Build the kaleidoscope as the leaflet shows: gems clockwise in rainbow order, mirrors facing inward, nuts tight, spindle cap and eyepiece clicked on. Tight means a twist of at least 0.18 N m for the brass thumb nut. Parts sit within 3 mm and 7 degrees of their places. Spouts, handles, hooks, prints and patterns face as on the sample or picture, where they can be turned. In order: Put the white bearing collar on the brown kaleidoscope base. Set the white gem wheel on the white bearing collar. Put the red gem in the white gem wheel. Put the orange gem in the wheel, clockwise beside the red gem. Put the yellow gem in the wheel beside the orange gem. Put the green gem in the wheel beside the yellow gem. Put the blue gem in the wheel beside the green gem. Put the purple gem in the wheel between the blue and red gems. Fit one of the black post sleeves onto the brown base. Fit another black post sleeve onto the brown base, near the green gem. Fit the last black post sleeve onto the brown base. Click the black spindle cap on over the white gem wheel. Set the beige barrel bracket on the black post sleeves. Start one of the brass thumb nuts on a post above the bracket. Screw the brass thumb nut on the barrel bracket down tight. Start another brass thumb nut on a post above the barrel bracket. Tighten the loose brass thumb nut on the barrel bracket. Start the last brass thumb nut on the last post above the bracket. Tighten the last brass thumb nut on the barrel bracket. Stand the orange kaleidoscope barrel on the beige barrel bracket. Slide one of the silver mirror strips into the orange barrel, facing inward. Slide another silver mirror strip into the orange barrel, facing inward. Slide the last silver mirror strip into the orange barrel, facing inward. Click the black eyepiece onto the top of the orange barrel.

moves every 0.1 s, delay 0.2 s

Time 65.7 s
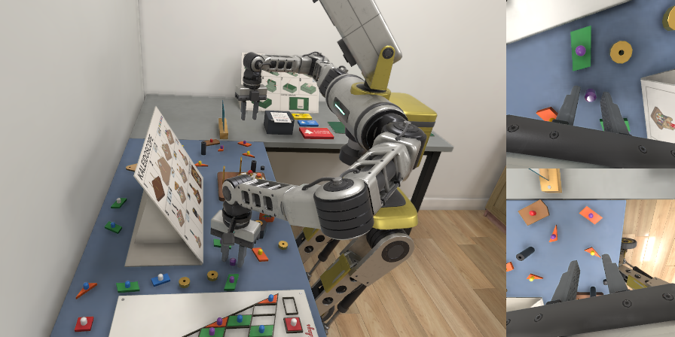C529 R506632582500600500594500534035e569583617 L500666423500600499408500540032e542582372

hold
hold
hold
hold
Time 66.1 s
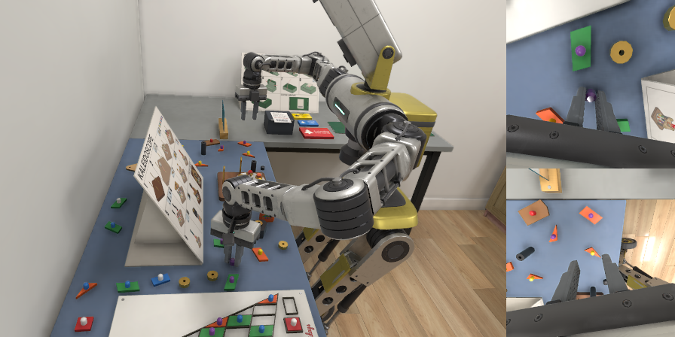C529 R506632582500600500594500534035e569583617 L500666423500600499408500540016e542582372

hold
L500490500
L500478501
L500465505
L500457512
L501456528500499500500
